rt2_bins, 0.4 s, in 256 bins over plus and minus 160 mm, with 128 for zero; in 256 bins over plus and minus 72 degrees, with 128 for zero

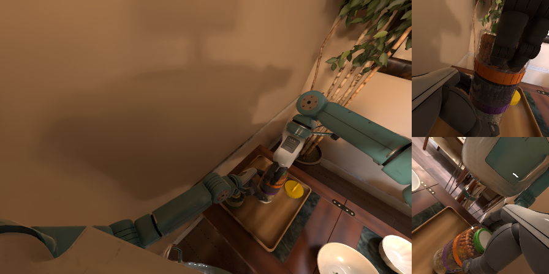R 436 -101 163, 0 0 -100, -90 44 0, 60, tips 15 11 124, 21 86 126, 3 86 125. L 435 -94 50, 0 -79 -62, -100 0 0, 61, tips 15 -9 124, 21 -85 125, 4 -85 125. Base. Camera 101 26 621, 65 22 -72, 31 -95 0

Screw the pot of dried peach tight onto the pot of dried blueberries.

0 128 129 127 128 128 48 135 128 129 128 128 127 127 128 128 128 128 128 128 128 128 128 133 128 128 128 128 128 128 128 128 128 128 128 128
